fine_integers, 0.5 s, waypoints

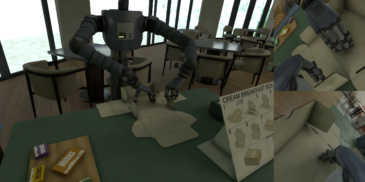R 514 6 795, 13 4 -99, -12 99 2, 96, tips 16 -12 122, 21 100 126, 4 107 125, -12 107 121, -28 103 103. L 609 142 849, 10 7 -99, -10 99 6, 27, tips 15 -25 124, 23 -64 125, 6 -69 125, -10 -40 66, -21 -39 60. Base. Camera 1348 -348 1311, -84 31 -44, 33 94 3
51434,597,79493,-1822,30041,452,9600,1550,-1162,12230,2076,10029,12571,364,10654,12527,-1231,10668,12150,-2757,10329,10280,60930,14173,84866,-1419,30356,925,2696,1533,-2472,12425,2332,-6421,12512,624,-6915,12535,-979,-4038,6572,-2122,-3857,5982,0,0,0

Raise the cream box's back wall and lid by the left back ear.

51286,241,77952,-1850,30097,54,8499,1831,-869,12308,2192,9089,12756,382,10639,12505,-1201,10707,12141,-2775,10490,10244,61222,14376,83217,-1433,30322,653,1201,1543,-3214,12431,2334,-5658,12518,623,-5952,12540,-984,-4055,6577,-2091,-3857,5983,5,0,-2
